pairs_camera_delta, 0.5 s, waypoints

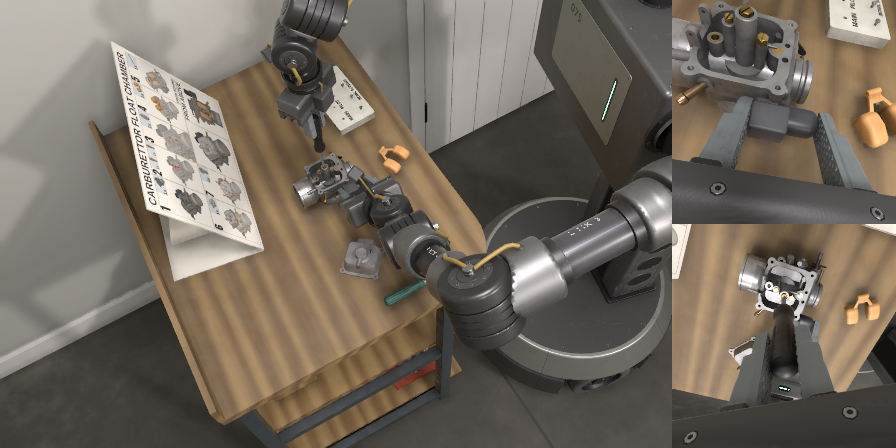R -39 -179 1241, 12 49 86, 52 -77 37, 19. L 41 -73 1373, -31 -33 89, 88 -46 13, 50. Base. Camera 1989, -12 -49 -86

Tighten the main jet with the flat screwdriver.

R: position x=+0 y=-3 z=-3 rotation rx=-5.9 ry=-24.4 rz=-43.2 grip=-19 | L: position x=+0 y=+1 z=+1 rotation rx=-0.2 ry=+0.0 rz=-0.1 grip=-10
